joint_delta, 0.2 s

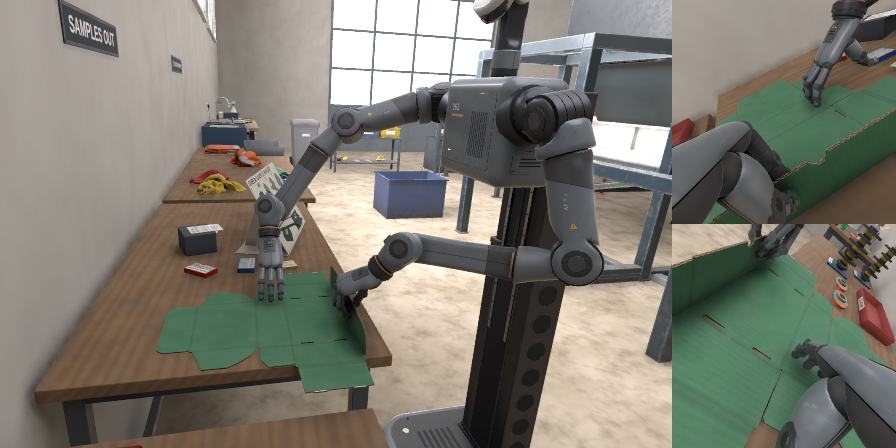R joints 73 33 -134 50 3 37 70, 591 -160 23, -2 -17 -99, 10 98 -17, 96, tips 17 -37 107, 32 130 106, 6 131 108, -21 131 104. L joints -11 22 -41 111 -5 -49 47, 434 62 54, 0 -27 -96, -100 9 -3, 0, tips 17 -33 122, 23 -47 124, 6 -47 123, -12 -46 120. Torso joints 790. Base. Camera 697 970 563, -23 -93 -30, -97 23 4

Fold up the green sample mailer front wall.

R461479527440474519506500t500500500i500499501m500500500r500500500 L511500500498514481497500t503479492i499512494m500503498r500502499 B500500500
